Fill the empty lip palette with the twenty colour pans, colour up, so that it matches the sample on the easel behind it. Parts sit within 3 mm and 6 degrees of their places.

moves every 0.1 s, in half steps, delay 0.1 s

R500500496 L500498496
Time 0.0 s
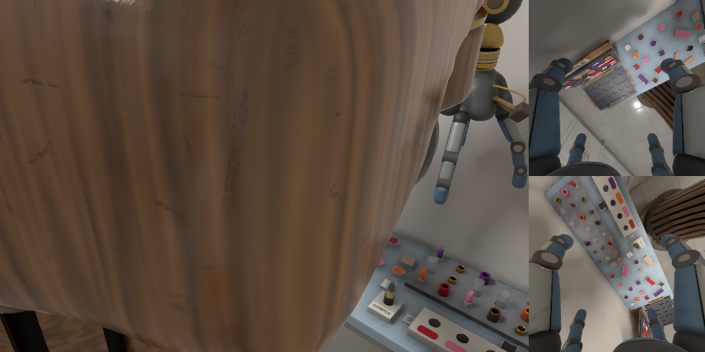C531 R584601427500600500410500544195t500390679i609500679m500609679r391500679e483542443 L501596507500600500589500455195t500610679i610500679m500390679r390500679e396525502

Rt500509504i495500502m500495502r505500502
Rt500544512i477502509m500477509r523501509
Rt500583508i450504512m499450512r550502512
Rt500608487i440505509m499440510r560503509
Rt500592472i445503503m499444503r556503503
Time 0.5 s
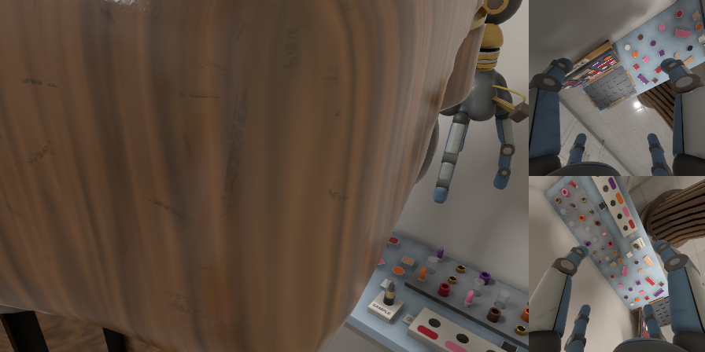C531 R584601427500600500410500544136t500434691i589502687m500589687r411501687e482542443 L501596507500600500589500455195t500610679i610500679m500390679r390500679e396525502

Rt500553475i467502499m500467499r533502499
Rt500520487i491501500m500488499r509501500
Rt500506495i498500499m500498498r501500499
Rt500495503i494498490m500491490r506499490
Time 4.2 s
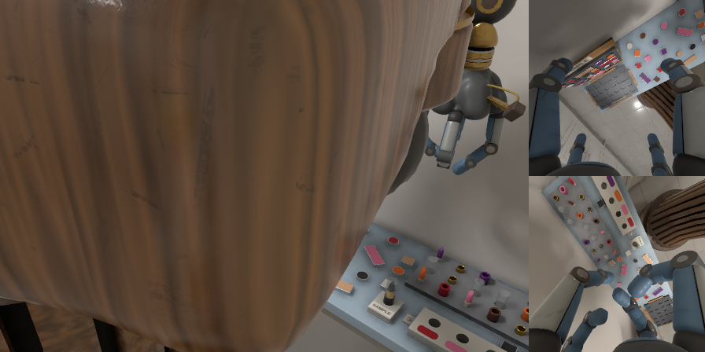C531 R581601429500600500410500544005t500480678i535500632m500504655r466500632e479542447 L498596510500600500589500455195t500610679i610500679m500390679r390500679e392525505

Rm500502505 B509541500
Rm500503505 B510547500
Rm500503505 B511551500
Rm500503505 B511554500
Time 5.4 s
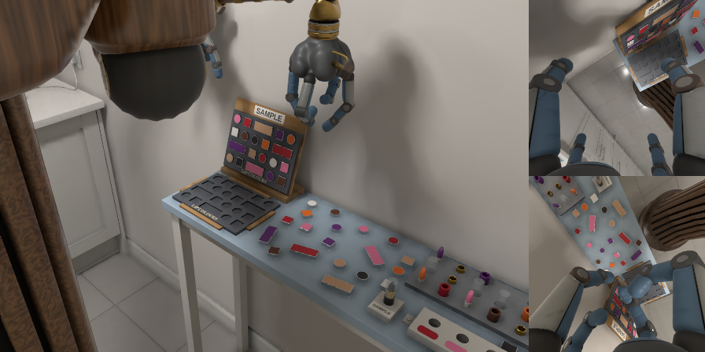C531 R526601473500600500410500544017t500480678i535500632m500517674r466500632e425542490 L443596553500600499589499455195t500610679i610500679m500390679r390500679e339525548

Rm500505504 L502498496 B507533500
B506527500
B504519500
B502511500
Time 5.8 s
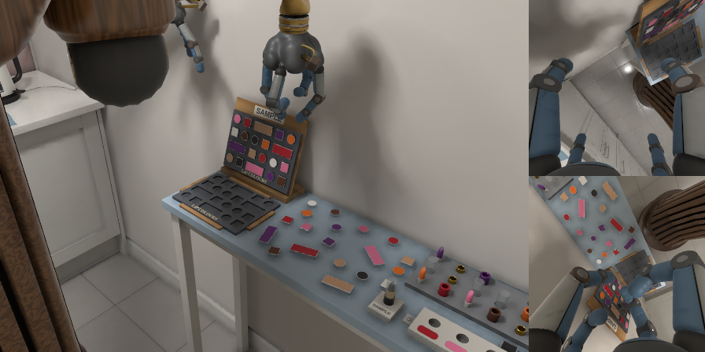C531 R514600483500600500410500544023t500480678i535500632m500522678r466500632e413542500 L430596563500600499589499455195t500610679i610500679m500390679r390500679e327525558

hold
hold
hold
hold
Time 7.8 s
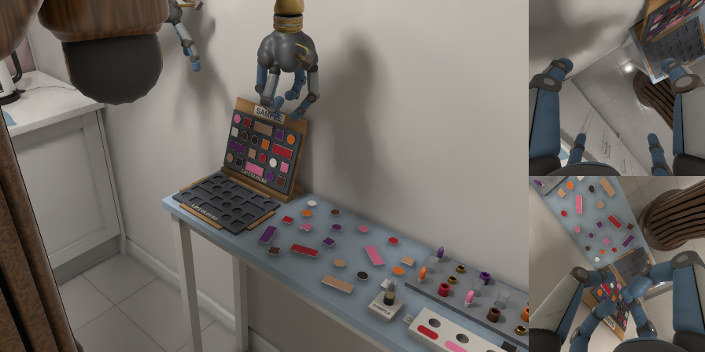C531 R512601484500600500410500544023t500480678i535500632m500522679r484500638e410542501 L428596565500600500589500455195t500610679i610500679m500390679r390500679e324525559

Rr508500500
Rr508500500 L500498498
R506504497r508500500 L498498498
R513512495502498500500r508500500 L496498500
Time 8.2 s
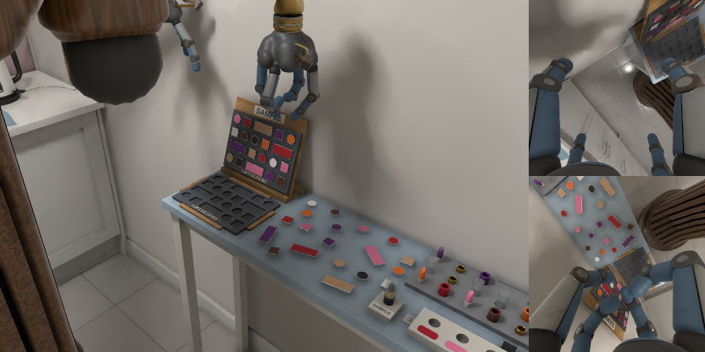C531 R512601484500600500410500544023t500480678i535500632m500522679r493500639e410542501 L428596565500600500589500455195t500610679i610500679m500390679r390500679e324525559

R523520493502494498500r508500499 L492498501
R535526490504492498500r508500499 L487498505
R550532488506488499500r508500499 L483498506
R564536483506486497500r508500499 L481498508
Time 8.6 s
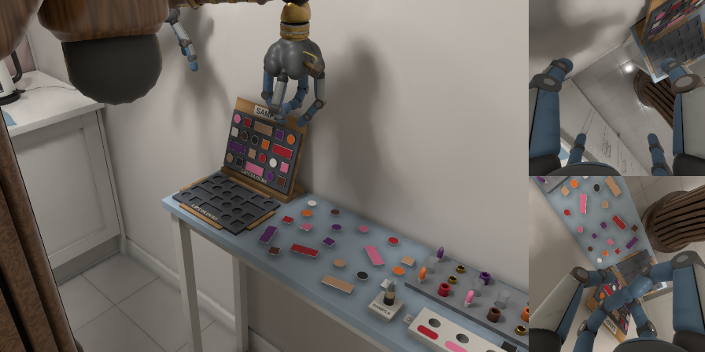C531 R517605484500600501409500541023t500480678i535500632m500522679r503500639e415543503 L426596566500600500589500455195t500610679i610500679m500390679r390500679e322525559

R579536481509482495500r508500498 L479498510
R587540482511480495500r507500498 L475498511
R583550481510482497500r507500498e591530514 L473498511
R576560483508484497500r507500498 L471498511
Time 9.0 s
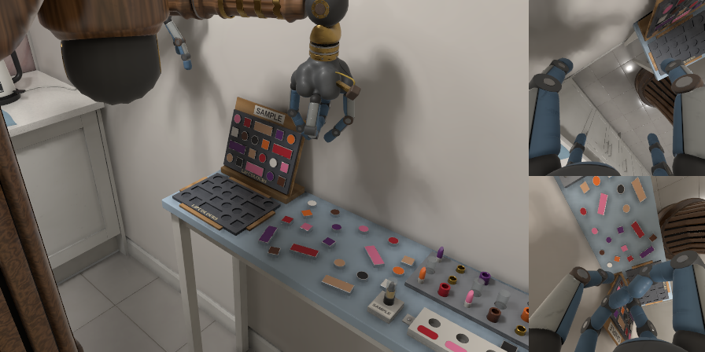C531 R533614481502600507404499528023t500480678i535500632m500522679r512500638e434546507 L421596569500600500589499455195t500610679i610500679m500390679r390500679e317525558

R566572483508486497500r507500498 L470498513
R556580486508488497500r505500500 L470498515
R548586489506488497500r503500502 L470498515
R542590489504490496500i498500499r502500503 L470498513
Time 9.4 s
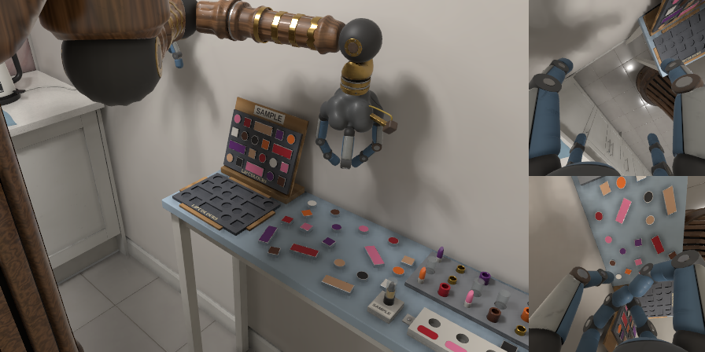C531 R548629478501599514401499517023t500480678i536500633m500522679r518500638e452554508 L414596572500600500589499455195t500610679i610500679m500390679r390500679e311525556

R539592490504492496500t500498501r501500504 L471500511
R535590492506492497500r500500504e538558486 L473500511
R529580491504494498500r500500505e532554486 L477498509
R523570493502496498500r499500505e528546485 L479498508
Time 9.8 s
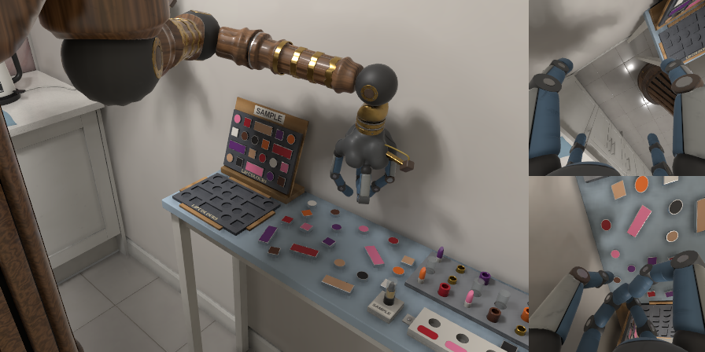C531 R557650477501599517400499510024t500478678i535500632m500522679r518500644e463566506 L408596576501600500589499455195t500610679i610500679m500390679r390500679e305526554

R517554496502496498500r499500504 L483498506
R513536495 L485498506
R509522495502498498500 L490498503
R504512498 L494498499
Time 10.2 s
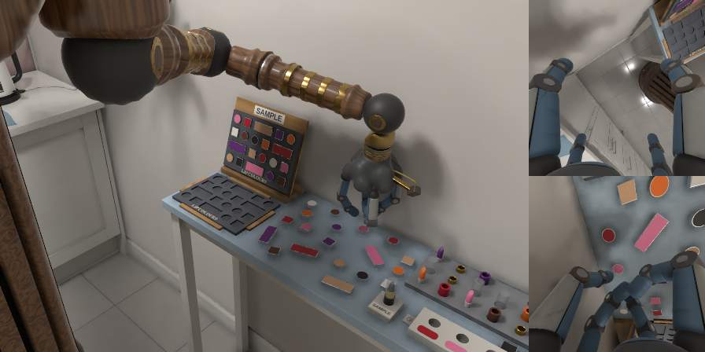C531 R561662476501598518400499507025t500478679i534500632m500522679r517500649e468573504 L404596578500600500589499455195t500610679i610500679m500390679r390500679e302526553

R502506498 L498498498
hold
hold
hold
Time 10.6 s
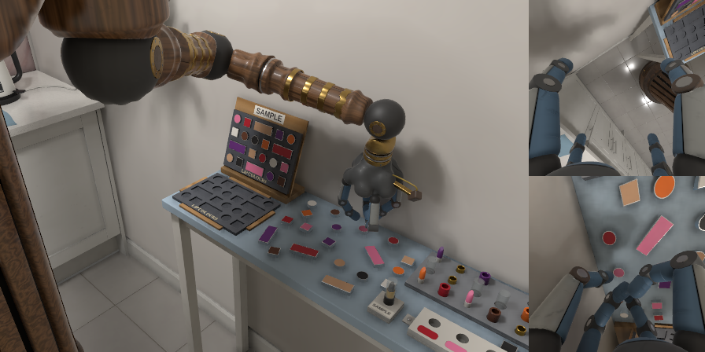C531 R562664476501598519400500506025t500478679i534500632m500522679r517500649e468574503 L403596578500600500589500455195t500610679i610500679m500390679r390500679e301526553

hold
hold
R498498498 L501496494
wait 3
R502512500
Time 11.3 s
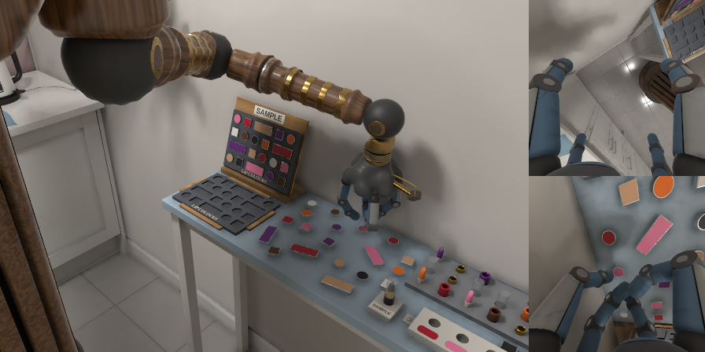C531 R562664476501598519400500506025t500478679i534500632m500522679r517500649e468574503 L403596578500600500589500455195t500610679i610500679m500390679r390500679e301526553

R502522498
R502528496 L500498496
R502528496
R500522498
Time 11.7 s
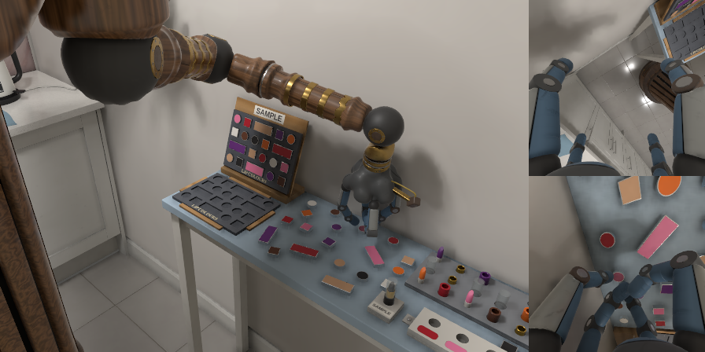C531 R562669476501598519400500506025t500478679i534500632m500522679r517500649e469576503 L403596578500600500589500455195t500610679i610500679m500390679r390500679e301526553

R500514498
R500506498
hold
hold
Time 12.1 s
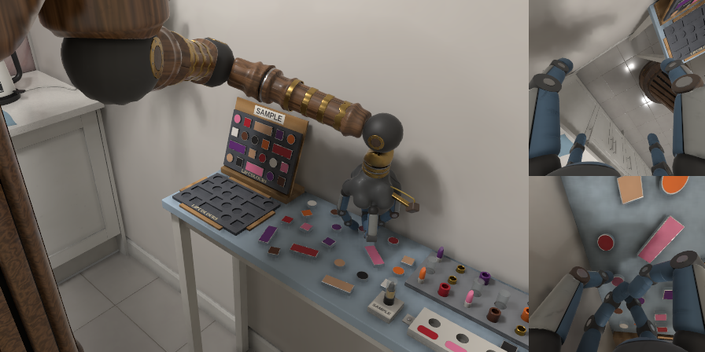C531 R562672476501598519400500506025t500478679i534500632m500522679r517500649e469578502 L403596578500600500589500455195t500610679i610500679m500390679r390500679e301526553

Rt500506499m500495498
hold
Rt500506499m500495498
Rt500506499m500495498
Rt500506499m500495498
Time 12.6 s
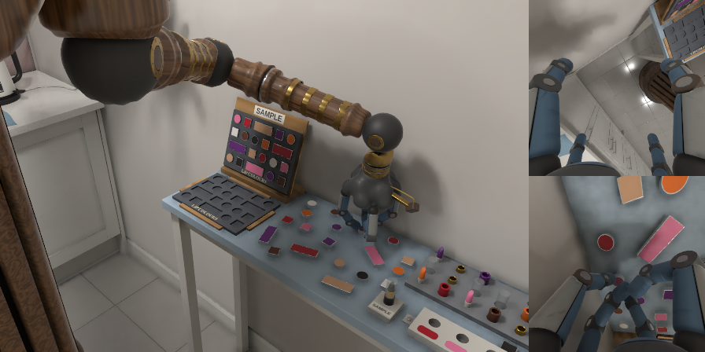C531 R562672476501598519400500506013t500484678i534500632m500518677r517500649e469578502 L403596578500600500589500455195t500610679i610500679m500390679r390500679e301526553

Rt500506498m500495498
Rt500507498m500495499
hold
Rt500506499
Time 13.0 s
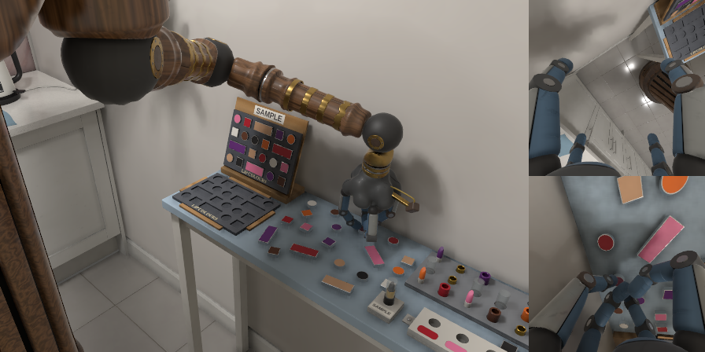C531 R562672476501598519400500506008t500489677i534500632m500516677r517500649e469578502 L403596578500600500589500455195t500610679i610500679m500390679r390500679e301526553

Rt500507497
Rt500507497
hold
hold
R500498498
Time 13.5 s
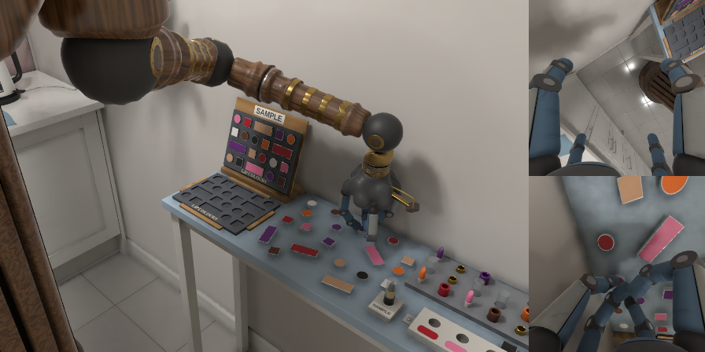C531 R562672476501598519400500506007t500491678i534500632m500517678r517500649e469578502 L403596578500600500589500455195t500610679i610500679m500390679r390500679e301526553

R500494498
R498488498
R494484499
R486482502500502500500
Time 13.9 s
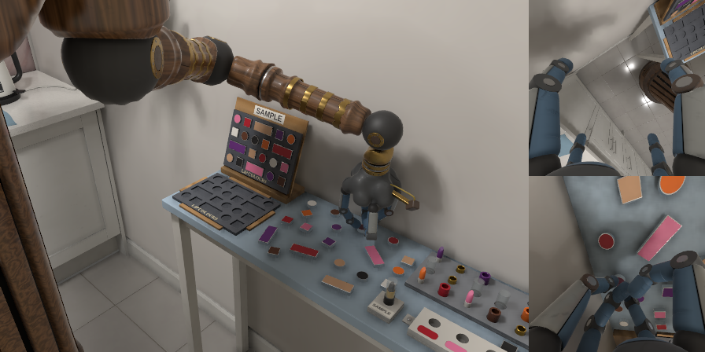C531 R562670476501598519400500506007t500491678i534500632m500518679r517500649e468577502 L403596578500600500589500455195t500610679i610500679m500390679r390500679e301526553

R475480505
R461478510500504500500
R448482514500506500500
R433488521500506500500
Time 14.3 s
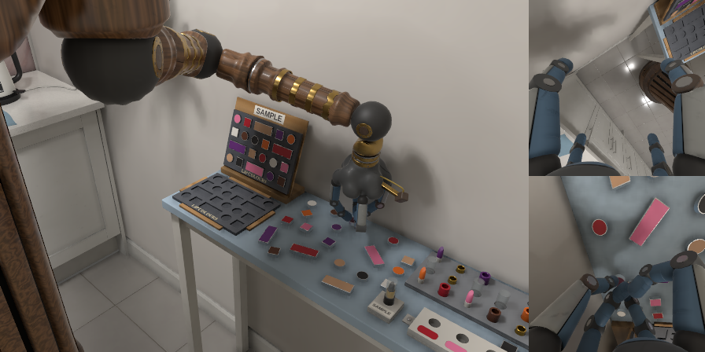C531 R555666478502598519400500509007t500491678i534500632m500518679r517500649e462574504 L403596578500600500589500455195t500610679i610500679m500390679r390500679e301526553

R423492525500508502500e415486506
R412496528500508502500
R406500532500508502500
R404500533500510500500
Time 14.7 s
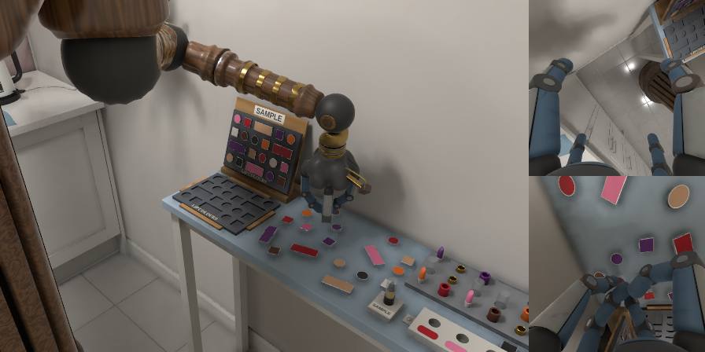C531 R537664485503598519401500515007t500491678i534500632m500518679r517500649e443570506 L402596578500600500589500455195t500610679i610500679m500390679r390500679e301526553

R404500533500510500500
R405498538500510502500
R409500540500510502500
R408500544500510502500
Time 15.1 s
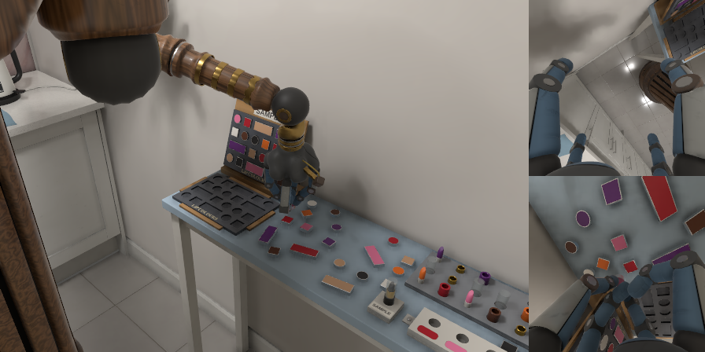C531 R515664493505598519403500523007t500491678i534500632m500518679r517500649e419563503 L402596578500600500589500455195t500610679i610500679m500390679r390500679e301526553

R410498546500508500500
R412500548500508500500
R415500553500510502500
R417498559500510502500
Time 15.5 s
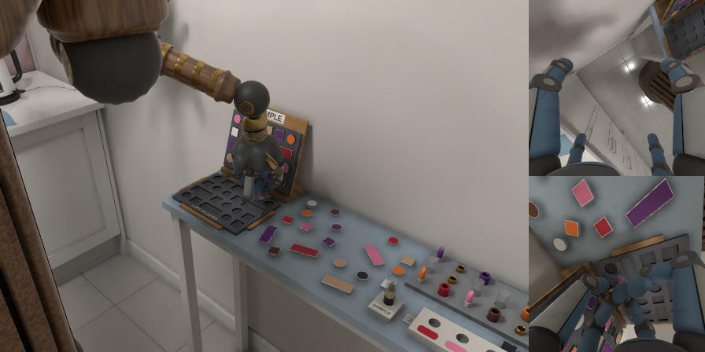C531 R495664504506598518405500530007t500491678i534500632m500518679r517500649e398554495 L402596578500600500589500455195t500610679i610500679m500390679r390500679e301526553

R420498563502510500500
R426500568502510500500
R432500571500510502500
R442500568500508500500
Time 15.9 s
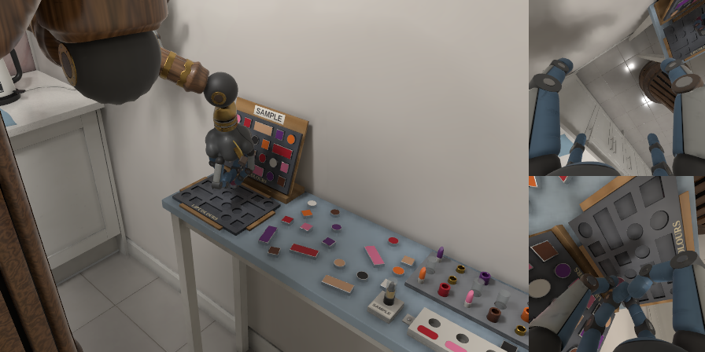C531 R477665519507598518407500538007t500491678i534500632m500518679r517500649e385545487 L402596578500600500589500455195t500610679i610500679m500390679r390500679e301525553

R453500561500508500500e481492486
R464504548502506500500e491498493
R476506535502504500500e496500498
R485508524
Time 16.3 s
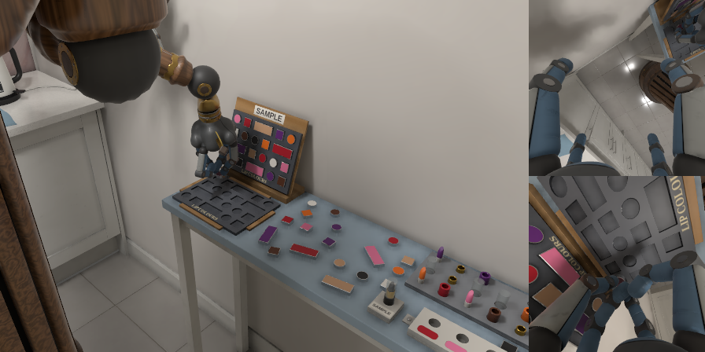C531 R467665532508598517410500543007t500491678i534500632m500518679r517500649e380541484 L402596578500600500589500455195t500610679i610500679m500390679r390500679e301525553

R492508515500502500500
R495506506
R498504500502500500500
hold
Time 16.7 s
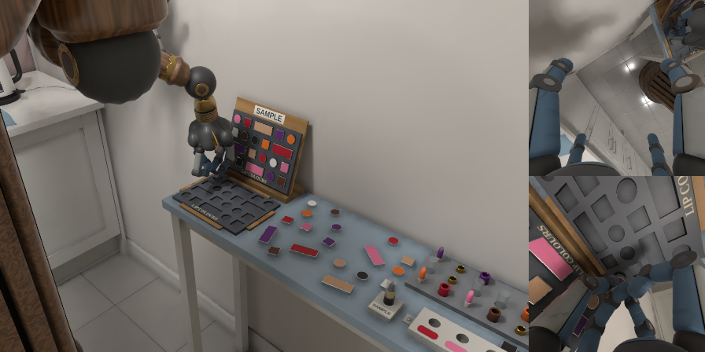C531 R465667535509598517410500544007t500491678i534500632m500518679r517500649e380542484 L403596578500600500589500455195t500610679i610500679m500390679r390500679e301525553

hold
hold
R502502498500498502500
R502506498502496504500
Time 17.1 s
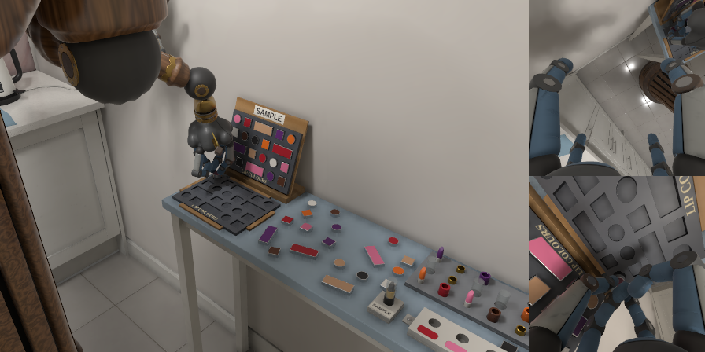C531 R465667535508598517410500544007t500491678i534500632m500518679r517500649e380542484 L402596578500600500589500455195t500610679i610500679m500390679r390500679e301525553

R502510498502498502500
R502510498
R500510498
R500508496
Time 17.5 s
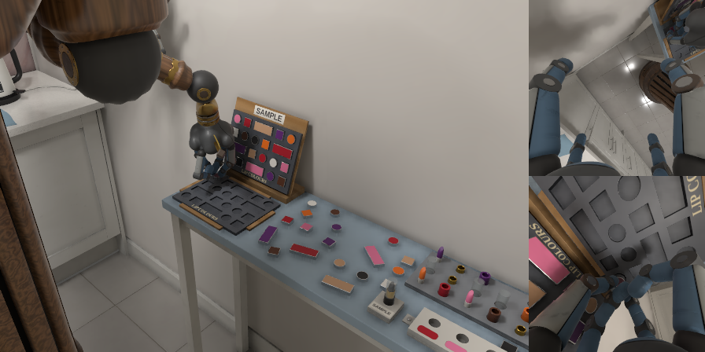C531 R465670536507598518409499542007t500491678i534500632m500518679r517500649e381544485 L403596578500600500589500455195t500610679i610500679m500390679r390500679e301525553

hold
hold
hold
Rt500495500m500503500
hold
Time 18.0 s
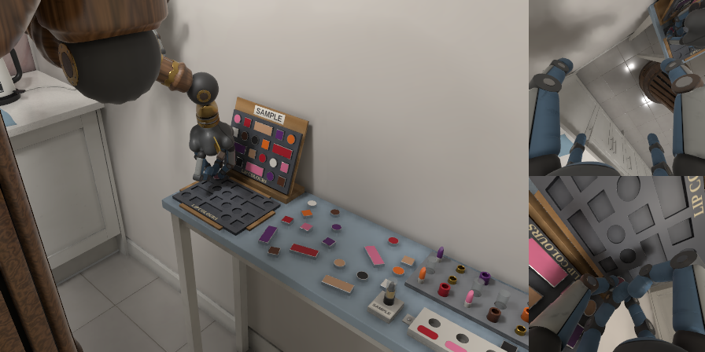C531 R465671536507598518409499542007t500491678i534500632m500518679r517500649e381545485 L403596578500600500589500455195t500610679i610500679m500390679r390500679e301525553

hold
Rt500495501m500503500
Rt500495500m500502500
Rt500495500
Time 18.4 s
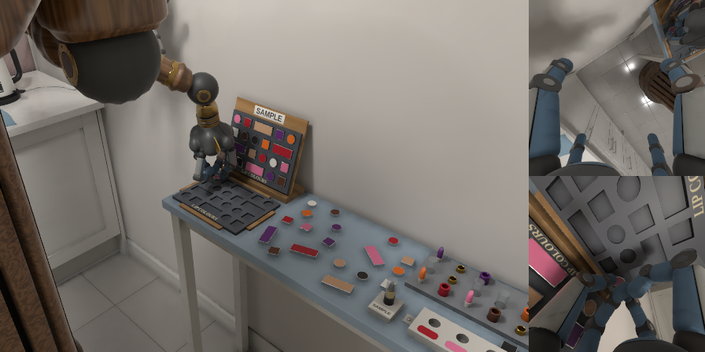C531 R465671536507598518409499543015t500486678i534500632m500520679r517500649e381545485 L403596578500600500589500455195t500610679i610500679m500390679r390500679e301525553

Rt500495500
Rt500495501
Rt500497501
hold
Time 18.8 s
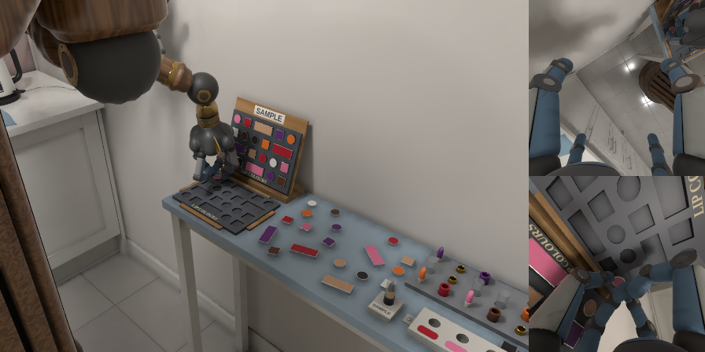C531 R465671536507598518409499543023t500479678i534500632m500522679r517500649e381545485 L403596578500600500589500455195t500610679i610500679m500390679r390500679e301525553

hold
R502492496
R505482493
R512474483
R523470474500502500500
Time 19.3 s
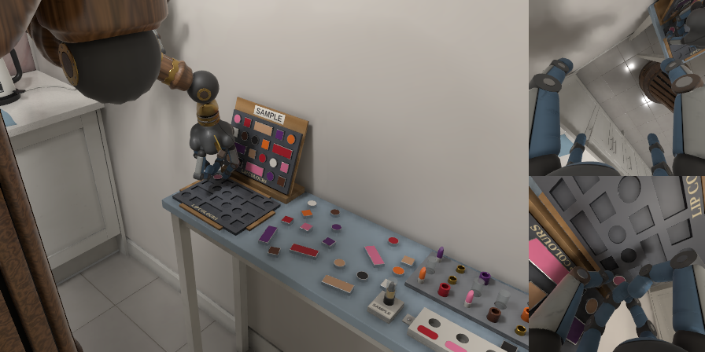C531 R466669535507598518410499543024t500478679i534500632m500522679r517500649e381543485 L403596578500600500589500455195t500610679i610500679m500390679r390500679e301525553

R537472460
R548474447500502500500
R560480436500504500500
R568488429
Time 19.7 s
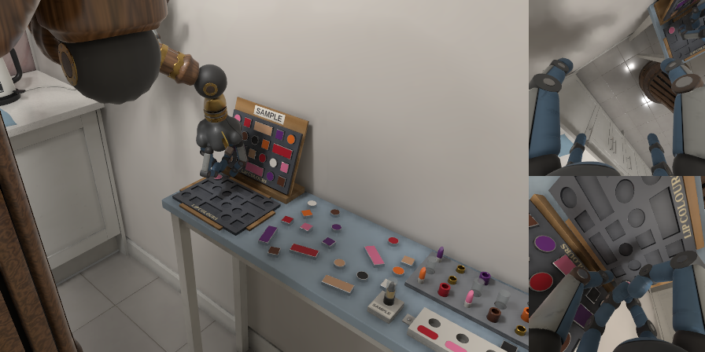C531 R473663527507598518410499544024t500478679i534500632m500522679r517500649e383540486 L402596578500600500589500455195t500610679i610500679m500390679r390500679e301525553

R571496426498504500500
R571498426498504500500
R571498424500504500500
R571500424500504498500
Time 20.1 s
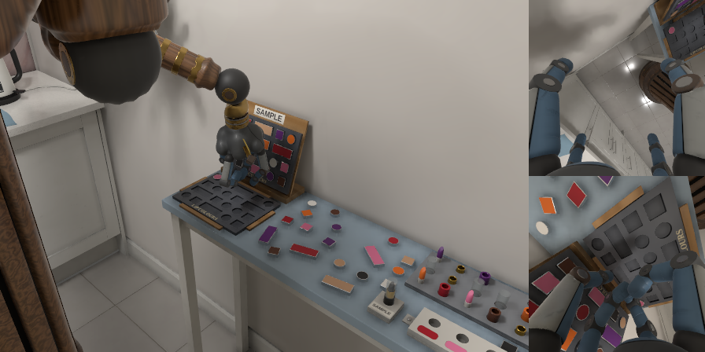C531 R489661512508598517411499546024t500478679i534500632m500522679r517500649e391544492 L403596578500600500589500455195t500610679i610500679m500390679r390500679e301525553

R571500426500504498500
R569500425498504500500
R562502433498504500500
R553506444
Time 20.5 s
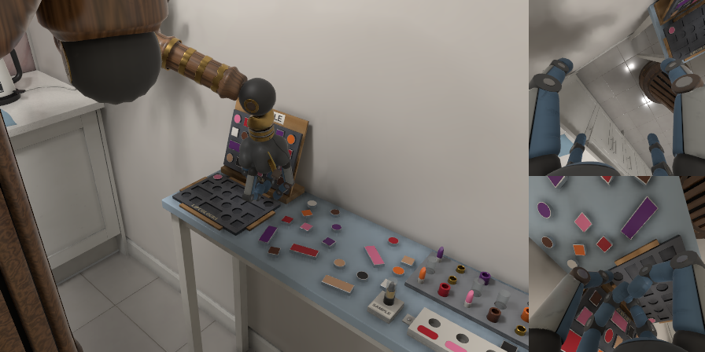C531 R505661495509598517413500549024t500478679i534500632m500522679r517500649e404550499 L402596578500600500589500455195t500610679i610500679m500390679r390500679e301525553

R539508458500502500500
R526510469
R514510481
R507508491
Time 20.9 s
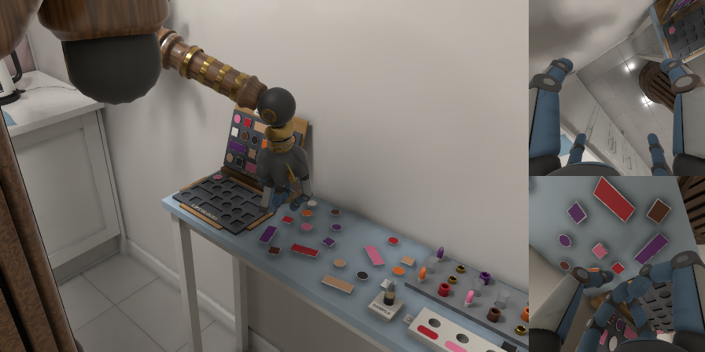C531 R514663486509598517414500550024t500478679i534500632m500522679r517500649e415556502 L403596578500600500589500455195t500610679i610500679m500390679r390500679e301525553

R503504494
hold
hold
hold
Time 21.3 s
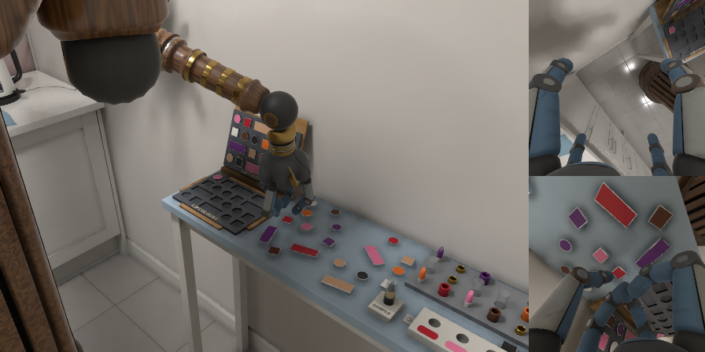C531 R514664485509598516414500550024t500478679i534500632m500522679r517500649e416557502 L402596578500600500589500455195t500610679i610500679m500390679r390500679e301525553

R502510498500502500500
R500522500
R500528500
R500528500
